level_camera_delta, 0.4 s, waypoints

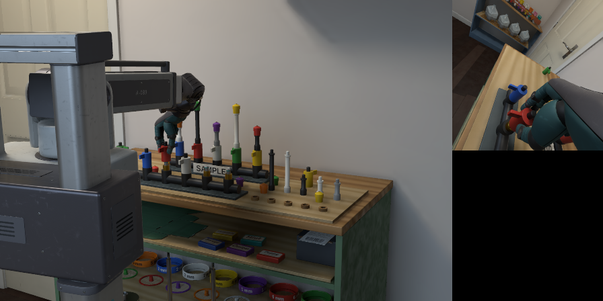R -193 417 1817, -1 100 1, -64 -1 77, 22, tips 15 29 122, 23 66 123, 6 66 123, -8 29 64, -17 31 56. Base. Camera 1384, 0 23 97, 100 1 0

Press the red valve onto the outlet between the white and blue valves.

R500524500500500500485t502528488i498484496m500486494r500500499l501500501
